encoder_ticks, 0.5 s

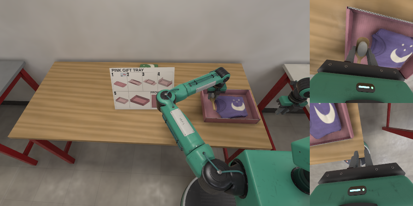R joints 99 51 -85 126 101 -97 76, 450 -201 986, 0 0 -100, -1 -100 0, 19. L joints 89 31 -89 92 89 -90 62, 622 120 890, 0 0 -100, 1 -100 0, 35. Torso joints 548. Base. Camera -64 441 1777, 58 6 -81, 5 -100 -4
3172,2632,1083,3476,3201,950,2907,19,3059,2396,1031,3096,3060,1023,2753,35,548,0,0,2048

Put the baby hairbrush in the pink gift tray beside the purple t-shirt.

3172,2632,1083,3476,3201,950,2907,19,3046,2397,1026,3095,3050,1033,2751,28,548,0,0,2048
